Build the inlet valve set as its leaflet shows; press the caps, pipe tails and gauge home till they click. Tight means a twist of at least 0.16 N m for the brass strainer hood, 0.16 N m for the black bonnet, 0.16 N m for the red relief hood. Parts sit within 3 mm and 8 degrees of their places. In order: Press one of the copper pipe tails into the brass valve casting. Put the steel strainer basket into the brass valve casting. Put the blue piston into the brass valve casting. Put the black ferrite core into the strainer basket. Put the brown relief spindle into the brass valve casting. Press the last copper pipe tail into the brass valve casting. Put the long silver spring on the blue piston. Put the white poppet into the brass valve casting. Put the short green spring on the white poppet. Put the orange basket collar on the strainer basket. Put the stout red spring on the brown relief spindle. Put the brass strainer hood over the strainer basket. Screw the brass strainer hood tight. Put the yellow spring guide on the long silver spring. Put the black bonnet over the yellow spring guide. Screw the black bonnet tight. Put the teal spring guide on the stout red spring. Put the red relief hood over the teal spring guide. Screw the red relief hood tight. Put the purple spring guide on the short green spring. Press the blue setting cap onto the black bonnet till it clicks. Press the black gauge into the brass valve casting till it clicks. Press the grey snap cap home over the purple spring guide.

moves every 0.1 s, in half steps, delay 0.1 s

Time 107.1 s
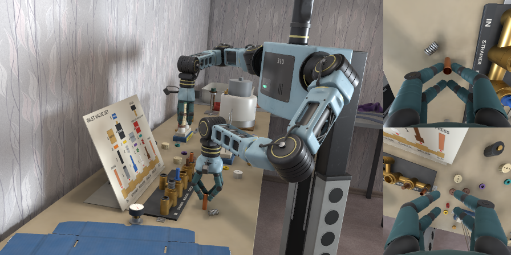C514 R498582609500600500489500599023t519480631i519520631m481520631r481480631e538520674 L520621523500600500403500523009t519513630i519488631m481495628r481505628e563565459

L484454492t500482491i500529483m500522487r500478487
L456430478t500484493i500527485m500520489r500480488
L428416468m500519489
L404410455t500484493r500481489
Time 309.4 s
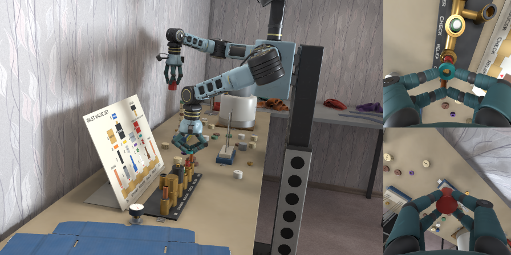C514 R481557699500600501446499584015t520485629i519516630m481515630r481484630e538517747 L505607575500600500400500506021t519518609i519481609m481494608r481506608e557518530

hold
hold
L502500502
hold
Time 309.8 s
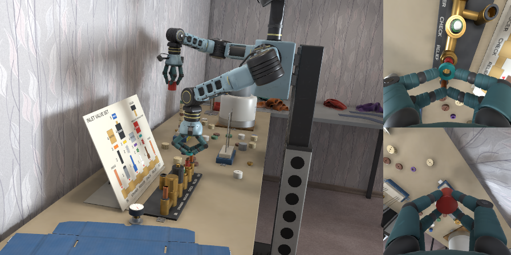C514 R481557698500600500440500580014t520485629i519516630m481515630r481484630e538517747 L505607575500600500400500506021t519518609i519481609m481494608r481506608e556518531

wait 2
Ri501466479m501467479r501534479
Ri501466479m501467479r501534479
Rt498519492i501466479m501467479r501534479
Ri501466479m501467479r501534479
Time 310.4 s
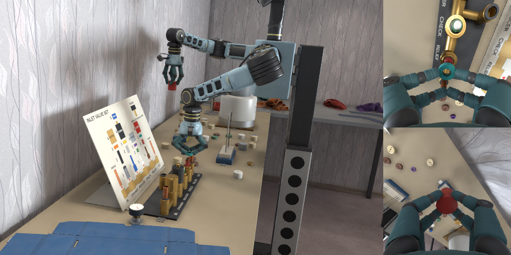C514 R481557698500600500441500580015t520485629i519516630m481515630r481484630e538517747 L505607575500600500400500506021t519518609i519481609m481494608r481506608e556518531

Ri501466479m501467479r501534479
Ri501466479m501467479r501534479
Ri501467479m501468480r501534479
Ri501467479m501468480r501533479
Rt498519492i501467480m501468480r501533480
Ri502467480m502468480r502533480
R504500504i502467480m502468481r502533480 L502498502
Ri502468480m502469481r502533480 L504498504
R504500506t499518492i502468480m502469481r502533480
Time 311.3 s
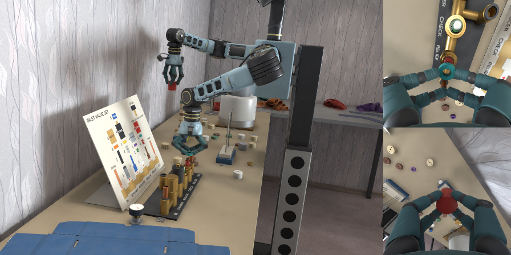C514 R481557698499600500441500580015t519484629i519515630m481515630r481484630e538517748 L505607576500600500400500506021t519518609i519481609m481494608r481506608e556518531

R504500504i502468481m502469481r502533481
Ri502468481m502469481r502532481
Ri502468480m502469481r502533480 L502498502
Rt498518492i502468480m502469481r502533480
Ri502468480m502469481r502533480
Ri502468480m502469481r502533480 L500500502
Ri502468480m502469481r502533480 L500504502
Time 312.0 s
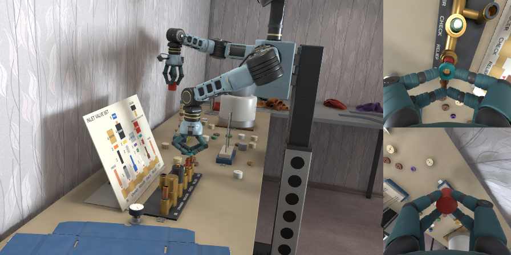C514 R481557698500600500441500580015t519484629i519515630m481515630r481484630e538517748 L505607576500600500400500506021t519518609i519481609m481494608r481506608e556518531

Ri502468480m502469481r502533480 L498508502
Ri502468480m502469481r502533480 L496510502498500500500
Ri502468480m502469481r502533480 L496510502
Ri502468481m502469481r502533480 L498510500
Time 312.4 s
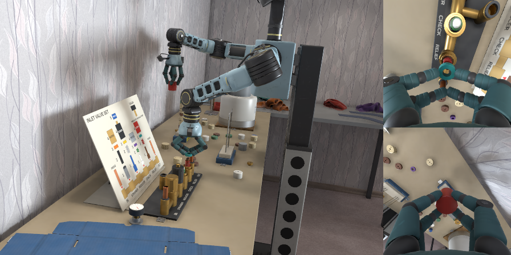C514 R481557698499600500441500580015t519484629i519515630m481515630r481484630e538517748 L504609576500600499400500506021t519518609i519481609m481494608r481506608e554519531

Ri502468480m502469481r502533480 L500510500
Ri502468480m502469481r502533480 L502508500
Ri502468480m502469481r502533480 L504508502
Ri502468480m502469481r502533480 L504510502
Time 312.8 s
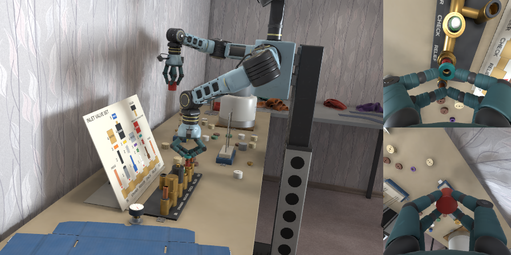C514 R481557698499600500441500580015t519484629i519515630m481515630r481484630e538517748 L504610576500600499400500506021t519518609i519481609m481494608r481506608e554519531

Ri502468480m502469481r502533480 L502512502
Ri502468480m502469481r502533480 L502512502
Ri502468480m502469481r502533480 L502508500
Ri502468480m502469481r502533480 L502506500
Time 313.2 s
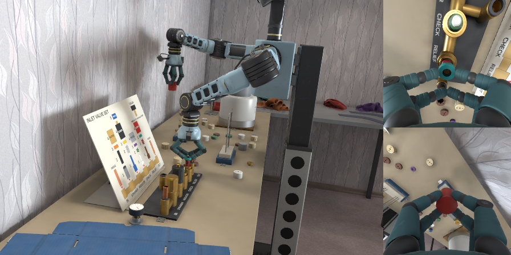C514 R481557698500600500441500580015t519484629i519515630m481515630r481484630e538517748 L504612576500600499400501506021t519518609i519481609m481494608r481506608e553520531

Ri502468480m502469481r502533480
Ri502468480m502469480r502533479
Ri502468480m502469480r502533479
Ri502468480m502469480r502533479
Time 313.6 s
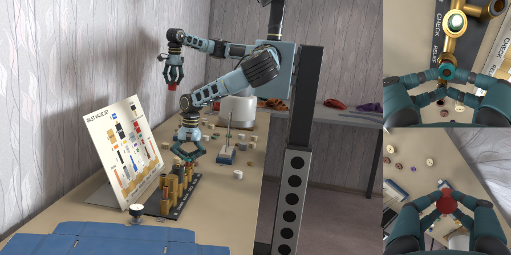C514 R481557698500600500441500580015t519484630i519515630m481515629r481484630e538517748 L504613576500600499400500506021t519518609i519481609m481494608r481506608e552520531

Ri502468480m502468480r502533479
Rt498519492i502467480m502468480r502534479
Ri502467480m502468480r502534479
Ri502467480m502468480r502534479 Lt500499500i500502499m500501500r500499500
Ri502468480m502468480r502534479 Lt500499500i500501500m500501500r500499500
Ri502468480m502469481r502533479 Lt500502500i500498500m500498500r500502500
Rt499518492i502468481m502469481r502533480 L502496502t500504500i500496500m500496500r500504500
Ri502468481m502469481r502533480 Lt500508502i500493502m500486500r500514500
